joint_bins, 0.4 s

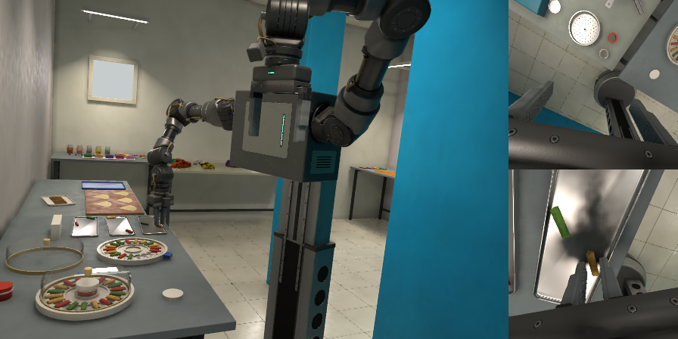R joints 58 94 -117 115 -34 -19 -1, 182 -559 29, 0 0 -100, -98 -20 0, 19. L joints 148 39 -139 97 -80 40 132, 488 403 486, 0 0 -100, 0 -100 0, 110. Torso joints 851. Base. Camera 1010 930 509, -67 -73 -13, -75 66 9

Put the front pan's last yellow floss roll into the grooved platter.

128 123 128 125 128 128 130 45 128 128 128 128 128 128 128 255 128 128 128 128
